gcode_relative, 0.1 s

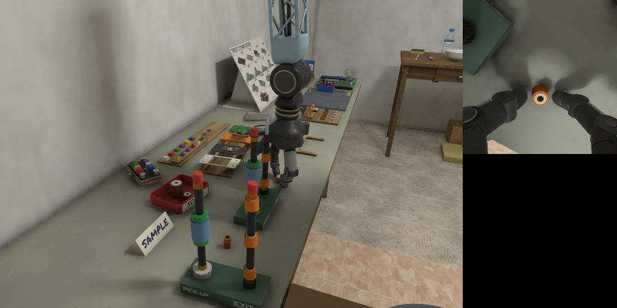R 552 58 26, 6 -4 -100, 76 -64 7, 31, tips 0 -28 175, 30 123 159, 0 26 178, -30 124 157. Camera 180 830 499, 51 -74 -43, -82 -57 0

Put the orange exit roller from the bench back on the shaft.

G91 G1 X-0.8 Y0.3 Z0.7 A0.0 B0.0 C0.0 S28.5
M100 (thumb) 0.0 2.2 1.0
M100 (middle) 0.0 -2.8 0.1
